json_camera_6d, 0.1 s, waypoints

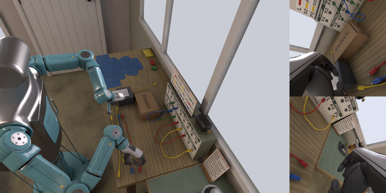R -53 349 917, -6 93 37, 99 9 -6, 12, tips 17 28 106, 17 67 107, 6 43 74. L -181 39 1203, -25 36 90, -83 40 -39, 7, tips 18 -31 106, 18 -63 108, 6 -44 74. Base. Camera 1800, 3 -68 -73
{"right": {"position": [-0.053, 0.349, 0.917], "rotation": [0.092, -0.360, 0.928, 0.994, 0.089, -0.064], "gripper": 0.012, "thumb": [0.017, 0.028, 0.106], "index": [0.017, 0.067, 0.107], "middle": [0.006, 0.043, 0.074]}, "left": {"position": [-0.181, 0.039, 1.203], "rotation": [0.502, 0.842, -0.196, -0.828, 0.403, -0.390], "gripper": 0.007, "thumb": [0.018, -0.031, 0.106], "index": [0.018, -0.063, 0.108], "middle": [0.006, -0.044, 0.074]}, "base": [0.000, 0.000, 0.000]}

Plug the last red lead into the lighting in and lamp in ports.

{"right": {"position": [-0.053, 0.350, 0.917], "rotation": [0.092, -0.360, 0.929, 0.994, 0.090, -0.063], "gripper": 0.013, "thumb": [0.017, 0.027, 0.106], "index": [0.017, 0.067, 0.107], "middle": [0.006, 0.044, 0.074]}, "left": {"position": [-0.180, 0.039, 1.203], "rotation": [0.497, 0.845, -0.198, -0.832, 0.399, -0.386], "gripper": 0.007, "thumb": [0.019, -0.031, 0.106], "index": [0.017, -0.064, 0.108], "middle": [0.006, -0.044, 0.074]}, "base": [-0.021, 0.000, 0.000]}
